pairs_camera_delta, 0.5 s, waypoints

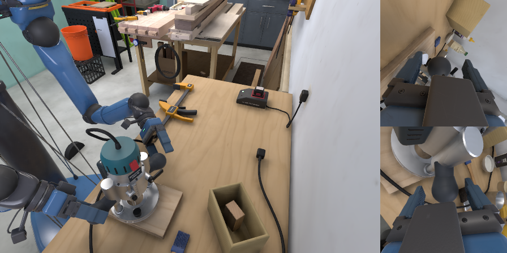R -249 228 550, 70 49 52, 65 -11 -76, 86. L -91 97 694, 44 83 -35, 46 -55 -70, 86. Camera 644, 0 -75 -66

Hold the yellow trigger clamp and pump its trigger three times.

R: position x=-23 y=-18 z=-18 rotation rx=+0.5 ry=+0.5 rz=+0.2 | L: position x=+20 y=-35 z=+22 rotation rx=-0.2 ry=+0.1 rz=-0.2
